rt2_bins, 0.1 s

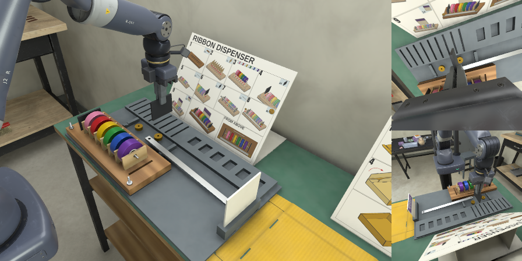R 590 79 152, 0 0 -100, 0 -100 0, 5. Base. Camera 121 -549 637, 55 56 -61, 72 -70 1

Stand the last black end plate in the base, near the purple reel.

0 112 119 133 128 128 128 255 128 128 128
